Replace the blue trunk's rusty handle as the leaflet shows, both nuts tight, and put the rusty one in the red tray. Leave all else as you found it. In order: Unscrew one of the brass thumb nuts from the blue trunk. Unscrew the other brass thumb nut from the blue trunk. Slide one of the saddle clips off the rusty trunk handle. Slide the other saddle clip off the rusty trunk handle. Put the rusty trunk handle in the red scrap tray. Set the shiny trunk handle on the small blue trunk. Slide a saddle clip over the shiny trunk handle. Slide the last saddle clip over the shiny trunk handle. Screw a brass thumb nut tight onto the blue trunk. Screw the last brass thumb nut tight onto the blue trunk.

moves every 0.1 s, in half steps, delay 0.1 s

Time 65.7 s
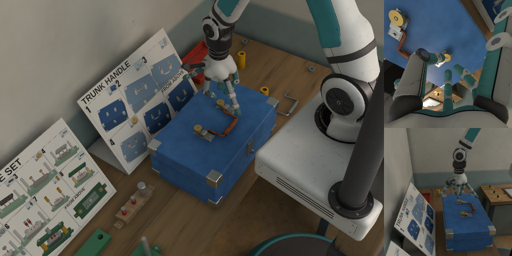C549 R510748506500600500572500569031t500475646i611464631m514519646r487519646l389464631e549600465

R506496501
Ri503499497l497499497
Ri501500499l499500499
hold
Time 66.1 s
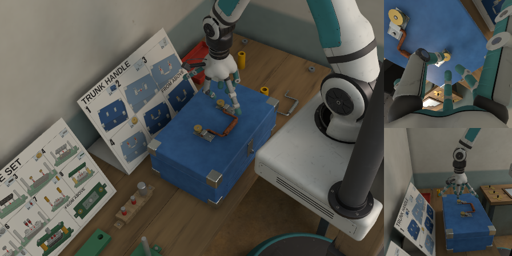C549 R510748506500600500572500569034t500475647i612463630m515520647r486520647l388463630e549600465

Ri501500499l499500499
hold
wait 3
R504512495
R506526491
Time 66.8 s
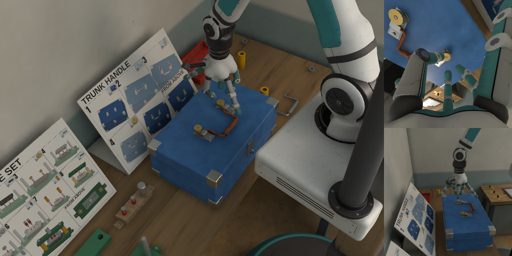C549 R511749506500600500572500569034t500475647i611464631m515520647r486520647l389464631e549601465

R505530494
R505528497
R505524497500500500500
R503518498
